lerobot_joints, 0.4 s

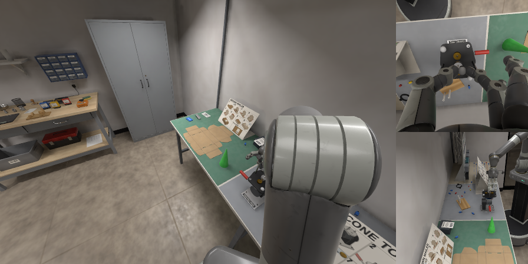R joints -45 18 -57 112 2 67 -79, 530 -31 323, 4 3 -100, 78 62 5, 12, tips 0 -19 175, 30 95 177, 0 17 178, -30 97 176. Torso joints 841. Base. Camera 22 181 903, 75 22 -62, 28 -96 0
{"j1.pos": -45.0, "j2.pos": 17.7, "j3.pos": -57.4, "j4.pos": 112.4, "j5.pos": 1.8, "j6.pos": 67.5, "j7.pos": -78.8, "grip.pos": 8, "thumb_x.pos": 0.0, "thumb_y.pos": -18.5, "thumb_z.pos": 175.1, "index_x.pos": 30.3, "index_y.pos": 94.7, "index_z.pos": 176.6, "middle_x.pos": 0.0, "middle_y.pos": 16.6, "middle_z.pos": 177.6, "ring_x.pos": -30.3, "ring_y.pos": 97.2, "ring_z.pos": 175.7, "t1.pos": 841.4, "forward.pos": 0.0, "left.pos": 0.0, "turn_left.pos": 0.0}

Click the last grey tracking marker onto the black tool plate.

{"j1.pos": -47.1, "j2.pos": 22.4, "j3.pos": -55.1, "j4.pos": 116.4, "j5.pos": 10.1, "j6.pos": 60.1, "j7.pos": -74.0, "grip.pos": 0, "thumb_x.pos": 0.0, "thumb_y.pos": 3.3, "thumb_z.pos": 165.2, "index_x.pos": 30.3, "index_y.pos": 94.6, "index_z.pos": 176.6, "middle_x.pos": 0.0, "middle_y.pos": -18.3, "middle_z.pos": 159.8, "ring_x.pos": -30.3, "ring_y.pos": 97.5, "ring_z.pos": 175.6, "t1.pos": 841.6, "forward.pos": 0.0, "left.pos": 0.0, "turn_left.pos": 0.0}
